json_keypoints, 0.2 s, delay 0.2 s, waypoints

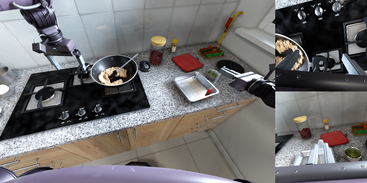R 566 -396 177, 89 40 -22, 39 -91 -10, 12. L 515 328 212, 0 0 -100, 0 100 0, 110. Base. Camera 130 3 542, 62 3 -79, 5 -100 0
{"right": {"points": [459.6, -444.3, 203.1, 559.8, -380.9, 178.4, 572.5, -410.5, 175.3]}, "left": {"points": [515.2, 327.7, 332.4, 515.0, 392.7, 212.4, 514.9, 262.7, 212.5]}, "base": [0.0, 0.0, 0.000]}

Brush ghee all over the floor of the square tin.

{"right": {"points": [458.5, -442.8, 206.6, 561.5, -386.0, 180.5, 569.2, -404.4, 178.9]}, "left": {"points": [515.0, 328.1, 332.6, 514.9, 393.0, 212.5, 514.9, 263.0, 212.7]}, "base": [0.2, 0.5, 0.000]}
